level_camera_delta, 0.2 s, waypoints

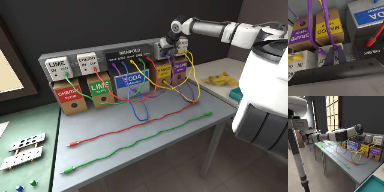R 111 236 847, -26 78 57, -91 0 -41, 14. Base. Camera 499, -3 54 84, 100 5 0

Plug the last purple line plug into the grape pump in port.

R494502514499500499486
